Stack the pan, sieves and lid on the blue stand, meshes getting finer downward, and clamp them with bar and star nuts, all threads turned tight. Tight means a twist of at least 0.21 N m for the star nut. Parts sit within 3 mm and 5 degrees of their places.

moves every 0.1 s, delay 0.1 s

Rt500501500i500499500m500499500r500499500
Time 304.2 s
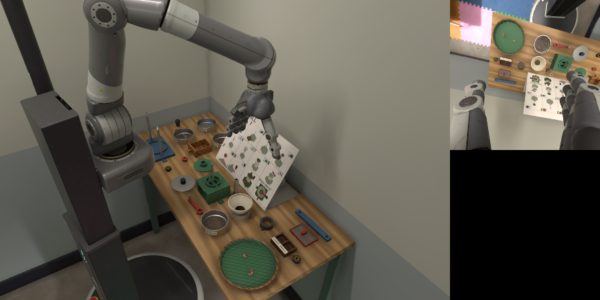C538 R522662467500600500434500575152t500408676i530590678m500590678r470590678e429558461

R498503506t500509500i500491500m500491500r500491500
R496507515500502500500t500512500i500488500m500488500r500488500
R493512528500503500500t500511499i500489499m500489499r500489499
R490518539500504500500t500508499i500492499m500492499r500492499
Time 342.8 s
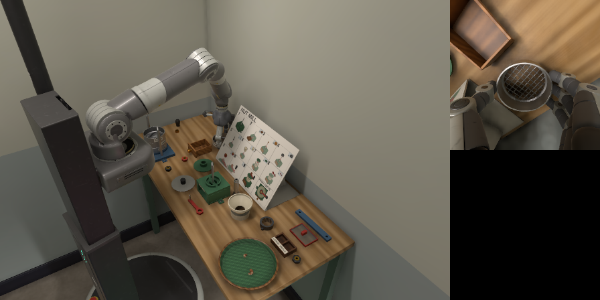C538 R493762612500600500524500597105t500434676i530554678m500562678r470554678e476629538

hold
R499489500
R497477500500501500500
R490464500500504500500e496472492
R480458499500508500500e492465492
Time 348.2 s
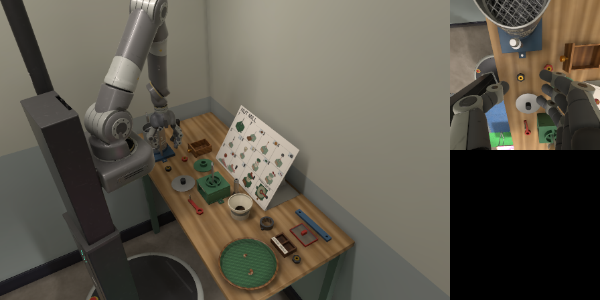C538 R430738561500600500592500540059t500459676i530536678m500541678r470536678e440576528

R525519457t500505500m500495500e500505507
R523518461i500498500m500499500e492507517
R520519464499500500500t500501500i500499500m500499500e485512526
R519520466t500502500m500498500e484518532
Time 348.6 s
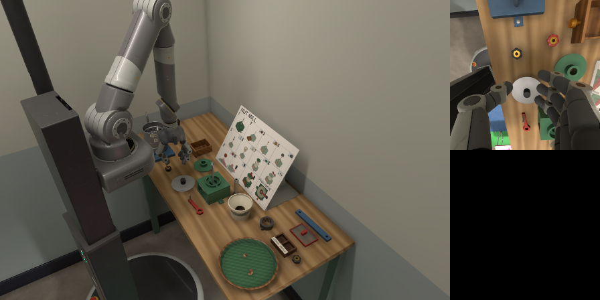C538 R441746543499600500592501540047t500464676i530533678m500534678r470533678e438580534

R517518474t500501500e488520529
R512514484e492518523
R506510492e495513515
R502506497e496508510
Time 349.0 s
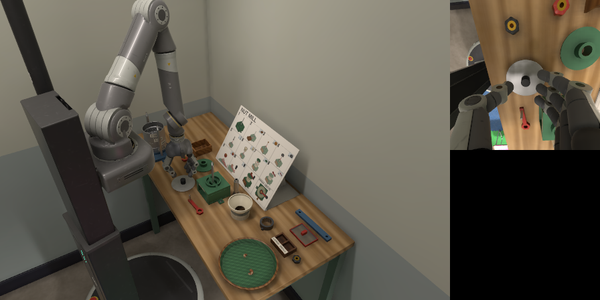C538 R447754533499600500592501540045t500465676i530532678m500533678r470532678e435587543

R500503499e497504505
R500501500
hold
hold
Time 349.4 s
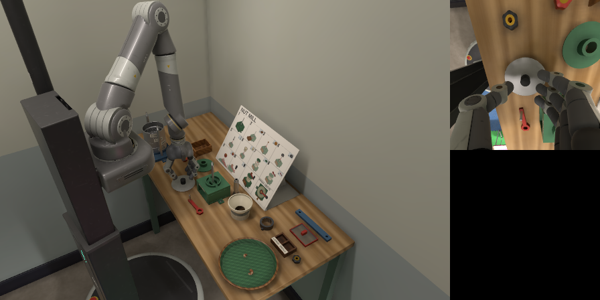C538 R448755533500600500592500540044t500465676i530532678m500532678r470532678e435588544

R500501500
R500508500
R500516500
R500517500
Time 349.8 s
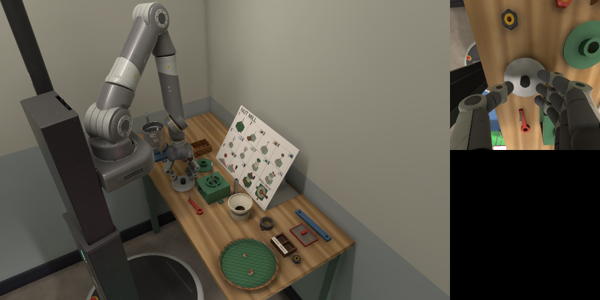C538 R448758533500600500592500540044t500465676i530532678m500532678r470532678e434592548

R500513500t500505500i500495500m500496500r500495500
R500508500t500513500i500487500m500488500r500488500
R500504500m500488500r500488500
R500501500t500513500i500488500m500488500r500488500
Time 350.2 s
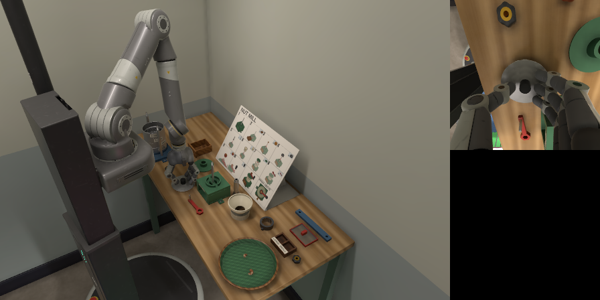C538 R448763533500600500592500540027t500474676i530523678m500524678r470523678e434597552

Rt500503499i500498499m500498499r500498499
R500500499t500506498i500497499m500497499r500497499
Rt500509496i500496498m500494497r500497498
Rt500510496m500493498r500495499
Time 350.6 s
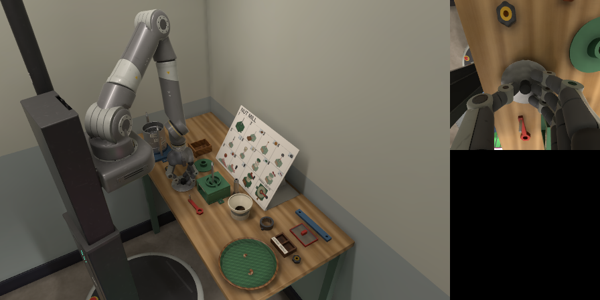C538 R448763533500600500592500540020t500479675i530517677m500522678r470518677e434598552

Rt500510497i500495499m500492498
R500498500r500497499
R500490502m500490497
R499481504m500489497r500498500
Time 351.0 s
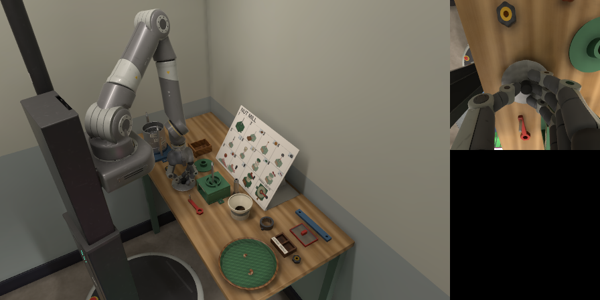C538 R448761534500600500592500540018t500481675i530513676m500523679r470514676e434595551

R498476509i500499500m500487496r500498500
R496476513
R496477515
R497478517
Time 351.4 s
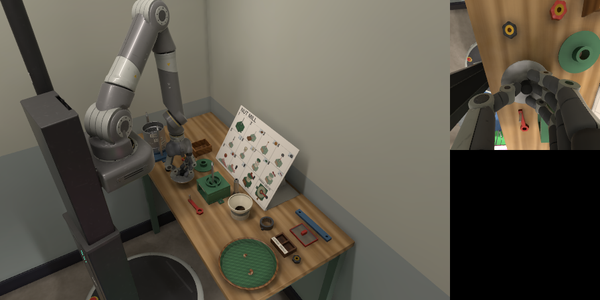C538 R446751539500600500592500540018t500481675i530512676m500523679r470512676e437583538

R497480520
R496482523
R495483525
R493481532
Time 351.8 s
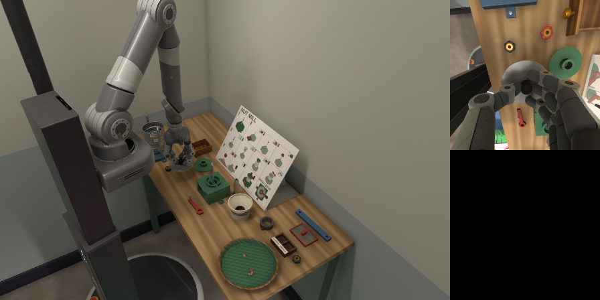C538 R444742548500600499592500540018t500481675i530512676m500523679r470512676e446577525

R491479541
R490478548
R489478550
R489478550
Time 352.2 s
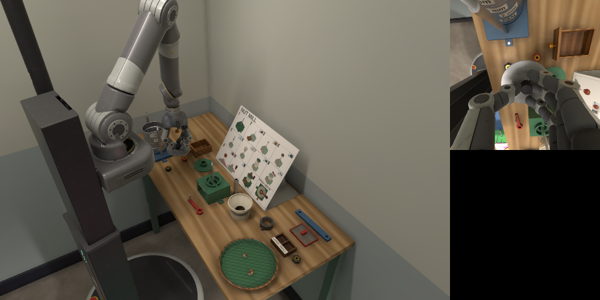C538 R440733568500600499592500540018t500481675i530512676m500523679r470512676e447576522

R489479550e500505508
R490479550e499506510
R490479550e497507513
R486478549501500500500e494507515
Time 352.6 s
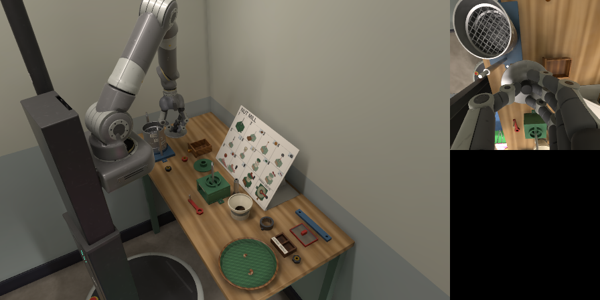C538 R435723590500600499592500540018t500481675i530512676m500523679r470512676e446579527

R482478547e492507517
R476480539
R470483527
R464489509
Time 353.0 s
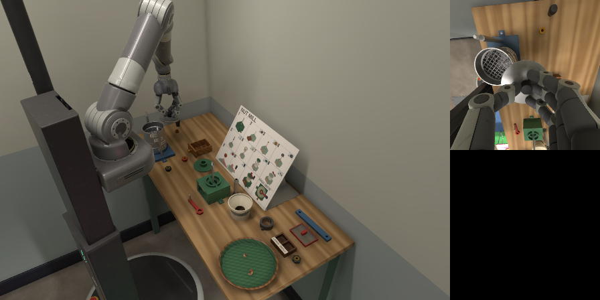C538 R424715607500600499592500540018t500481675i530512676m500523679r470512676e441581534

R459496491
R462507482
R469517483i500499500m500486496
R481521488
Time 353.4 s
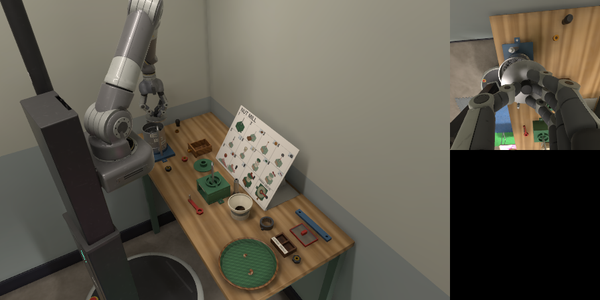C538 R408717601500600500592500540018t500481675i530512676m500523679r470512676e433579535

R491517494e500507508
R498510498
R500506499
R500503500
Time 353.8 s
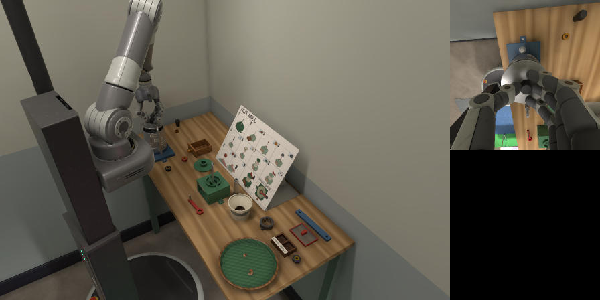C538 R406723600500600500592500540018t500481675i530511676m500522679r470512676e433581538

hold
hold
R500500499
R500504500
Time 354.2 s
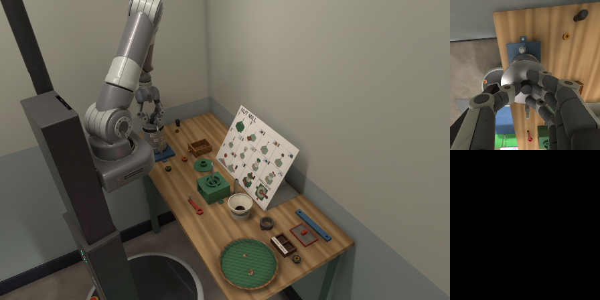C538 R406723600500600500592500540018t500481675i530511676m500522679r470512676e433581538

R500508500m500485495r500499500
R500510500
R500510499
R500508499
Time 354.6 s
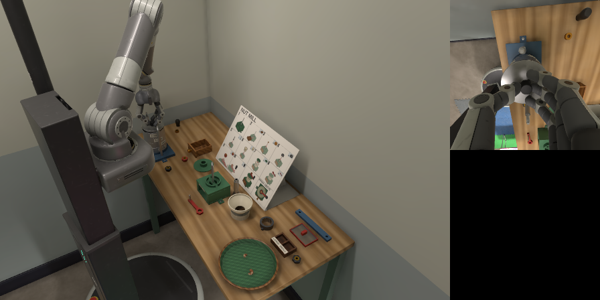C538 R405727600500600500592500540018t500481675i530511676m500522679r470511676e433583541

R500506500
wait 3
Rt500504499m500493498
Rt500501500m500499500
Rt500498500i500502500m500501500r500502500
R500499499t500497500i500503500m500503500r500503500
R501490499t500496500i500505500m500503500r500505500
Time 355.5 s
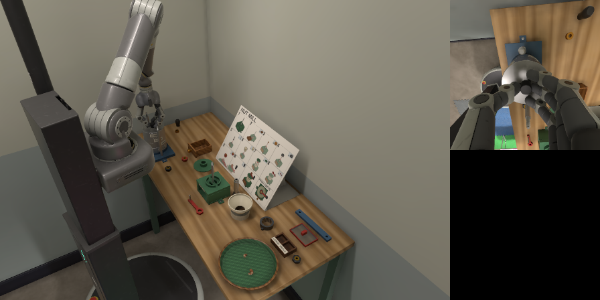C538 R405729600500600500592500540021t500479676i530512676m500523679r470512676e432584541

R503480497t500501500i500501500m500499500r500501500
R510469489t500498500i500507501m500501500r500507501
R518464479500499500500t500498500i500507501m500499499r500507501
R526469470t500497500i500508501r500507501
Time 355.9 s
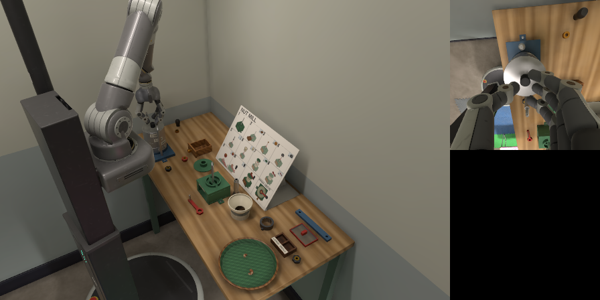C538 R408718597500600501592500540024t500477676i530517677m500524679r470517677e433575531

R532480463499499500500r500504501e510479460
R536490460499499500500
R538497460499499500500i500501501r500502501
R537501459499499500500
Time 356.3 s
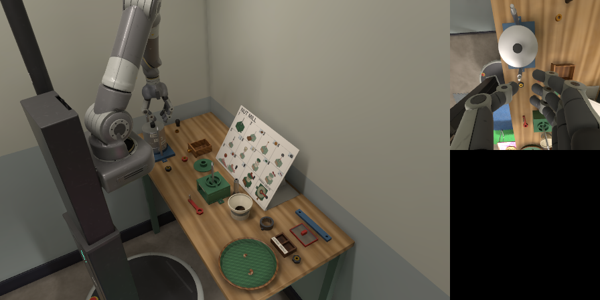C538 R423711581500600501591499542026t500475676i530523677m500524678r470522678e437567514

R537503459
R538503460500499500500
R538503461
R539503461499499500500e509497475
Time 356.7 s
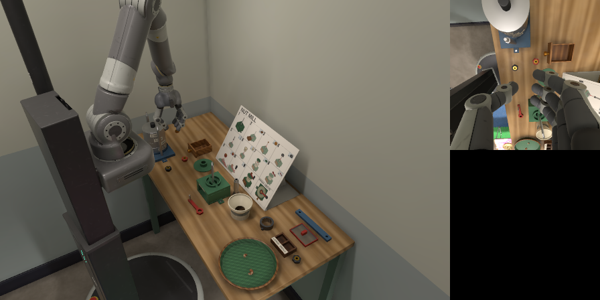C538 R440712563500600501590500543026t500475676i530523678m500524678r470523678e439563502

R539503461e510498476
R540504462499499500500e508498477
R540504463e508500478
R540503463500499499500e509501479
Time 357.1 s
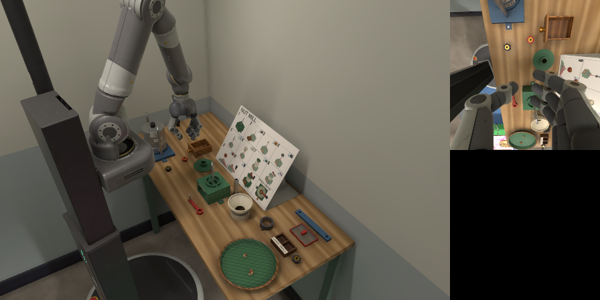C538 R458714547499600500590500545026t500475676i530523678m500524678r470523678e443563491

R541503464
R542503464499499500500
R543503466499499500500
R543503467
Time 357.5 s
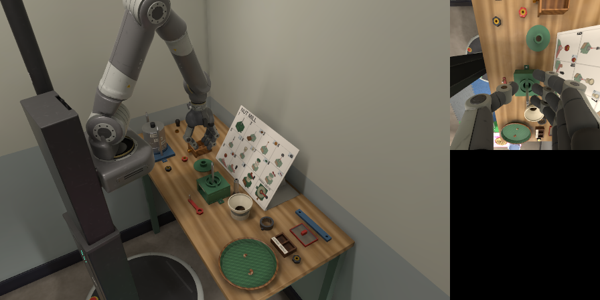C538 R476715531499600500589501546026t500475676i530523678m500524678r470523678e449564482

R543503467500499499500
R544503468
R545503468e517512479
R545503469499499500500e518514479
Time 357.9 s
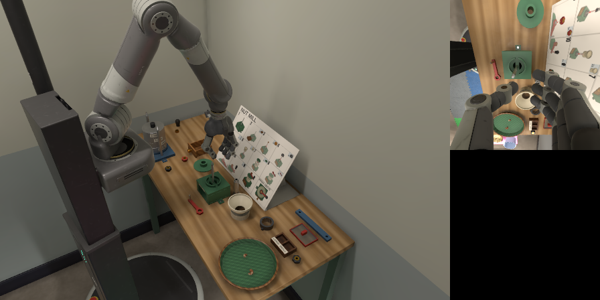C538 R496716518499600501588500547026t500474676i530523678m500524678r470523678e457569473

R546503470e518514481
R547503472500499499500e519515483
R547503473500499499500e519516484
R547503473e519518485
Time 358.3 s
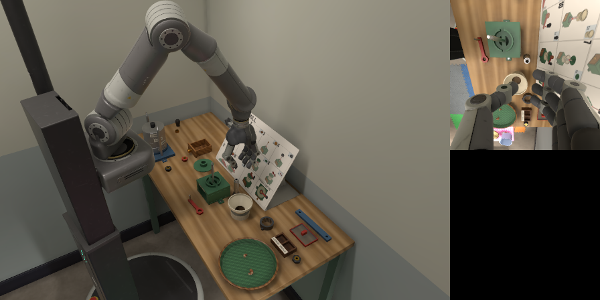C538 R517718505499600501587500549026t500474676i530523678m500524678r470523678e465576465

R547503473499499499500e519520485
R548503474
R549503474500499499500
R549504475
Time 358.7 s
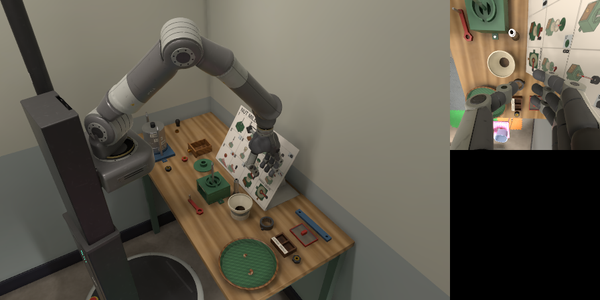C538 R538719494499600500587501550026t500474676i530523678m500524678r470523678e474586459

R548504476500499499500
R548505477
R549507478500499499500
R548513478
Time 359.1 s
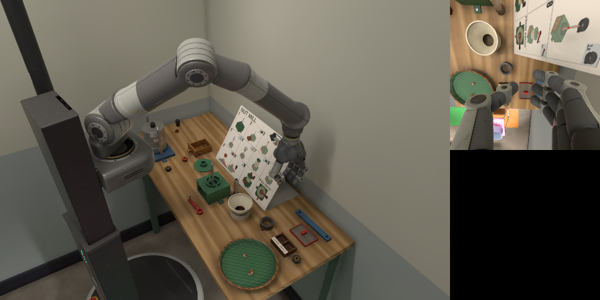C538 R560721484499600501586500551026t500474676i530523678m500524678r470523678e484599456

R545521479499499499500
R539531483499498499500e523548500
R532539486
R523547489500499499500
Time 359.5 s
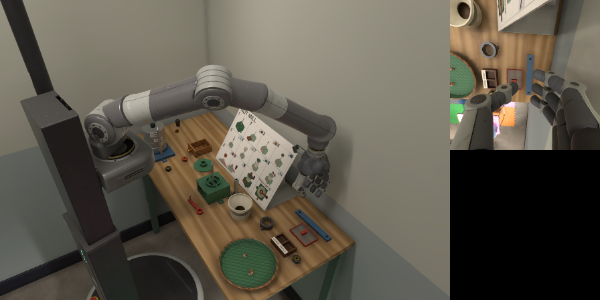C538 R578732475499600500585501553026t500474676i530523678m500524678r470523678e495620457

R515550494
R508548498500499498500
R503540500
R500528501
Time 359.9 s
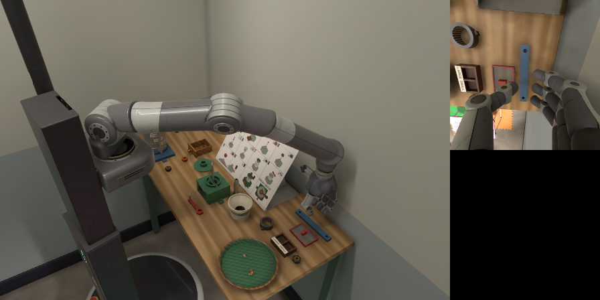C538 R584753473499600500584501554026t500474676i530523678m500524678r470523678e499638459

R499517501
R500508500
R500504500
R500501500500499500500
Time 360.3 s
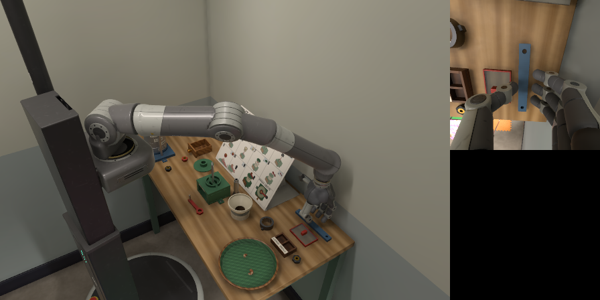C538 R584760473500600500584500554026t500474676i530523678m500524678r470523678e500641460

hold
R500500501
hold
R500501500
R500504500
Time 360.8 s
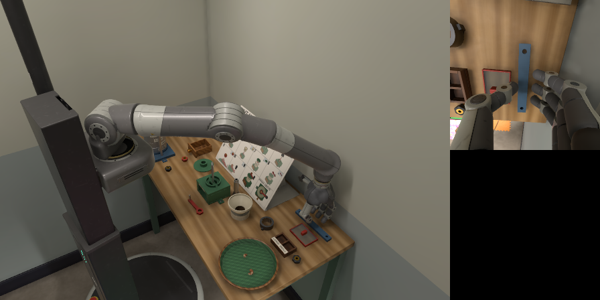C538 R584760473500600500584500555026t500474676i530523678m500524678r470523678e500642460

R499509500
R499512500
R499511500i500499500
R500507500t500503499i500498499m500498499r500498499
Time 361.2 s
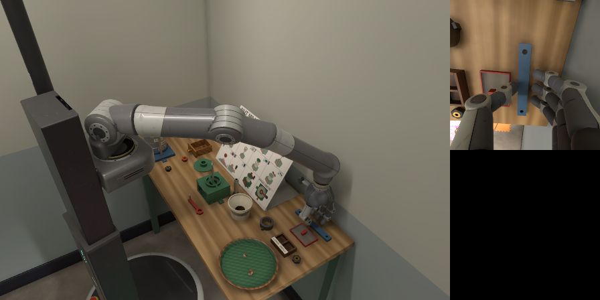C538 R584764473500600500584500555026t500474676i530523678m500524678r470523678e500645460

Rt500502500i500498500m500498500r500498500
Rt500503500i500498500m500499500
Rt500504499i500498500m500499500r500498500
Ri500498499
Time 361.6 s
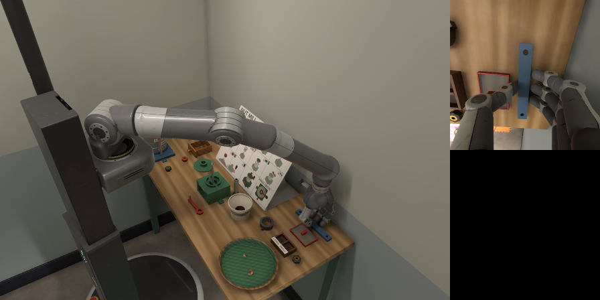C538 R584765473500600500584500555023t500477676i530521678m500522678r470522678e500645460

Rt500504498i500497499m500497499r500498499
Rt500503499
Rm500498500
hold
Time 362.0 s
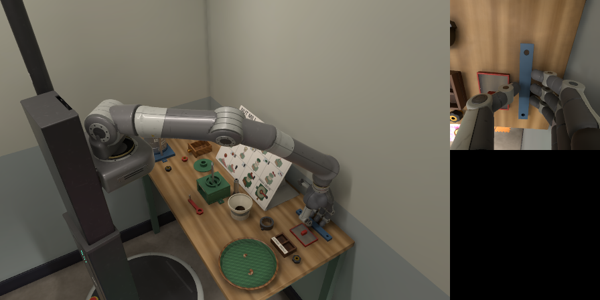C538 R584765473500600500584500555018t500479675i530520678m500520677r470520677e500645460

hold
R502501495r500499500
R505501491t500502500
R508501486
R510500484500501500500m500499500r500498500
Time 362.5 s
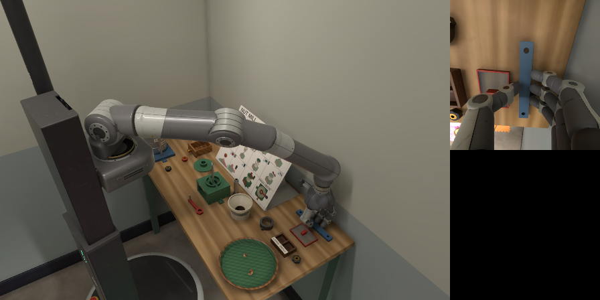C538 R586765471500600500584500555017t500480675i530519677m500520678r470520677e500648460

R511501482500503500500
R512501481500504500500m500498500
R512501480499508499500t500502500
R511501481499512499500i500498500
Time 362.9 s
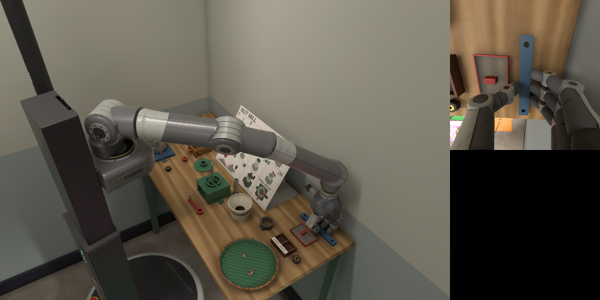C538 R591765463500600500586500550017t500480675i530519677m500520678r470520678e500658461

R507501484500514500500t500503499m500498499
R505501486500516500500r500498500
R503501487500518500500
R500501489500518500500r500497500
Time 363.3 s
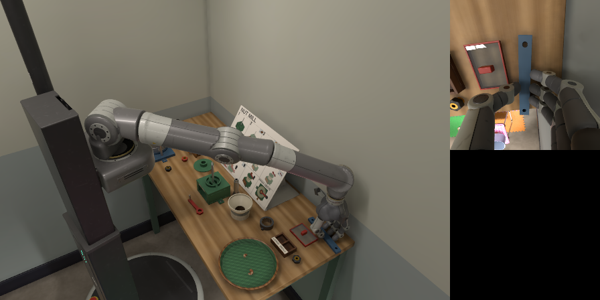C538 R594765456500600500595500530015t500480675i530518678m500519677r470520678e499669464

R499501490499518500500i500499500r500497499
R498502490499518500500e499500494
R498502490500518500500t500502500e499500494
R497501488500518500500e501494491
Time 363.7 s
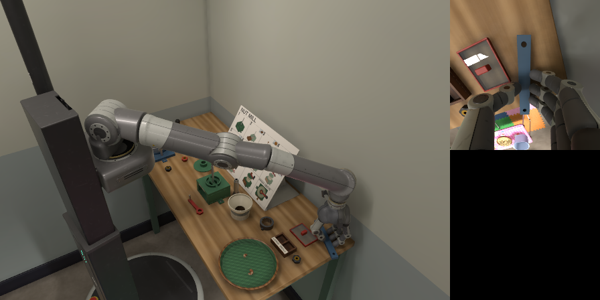C538 R593765451500600500600500503014t500481675i530517678m500518677r470520678e498671462

R495502489500518500500r500497499
R493502489500518500500
R490502487500518500500
R489502488500518500500
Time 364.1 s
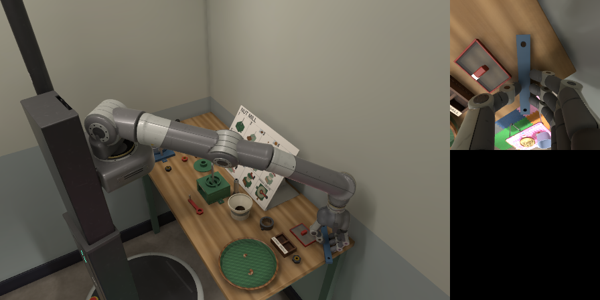C538 R591765446500600500597500476014t500481675i530517678m500518677r470520678e499661455

R487502487500518500500
R485502486500518500500
R483502485501518500500
R482502485501517500500
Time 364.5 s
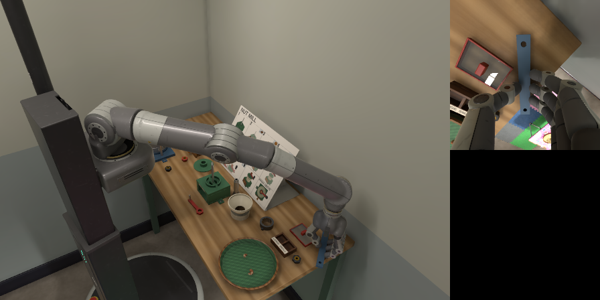C538 R586765441500600500587499451014t500481675i530517678m500518677r470520678e497650448

R484502489500513501500
R487502492500509501500
R491502495500506500500
R495502497500503500500
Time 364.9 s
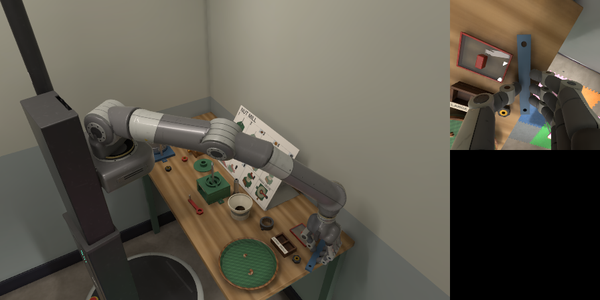C538 R580765436500600500578500437014t500481675i530517678m500518677r470520678e496644443

R497502499
hold
hold
R496502497500503500500
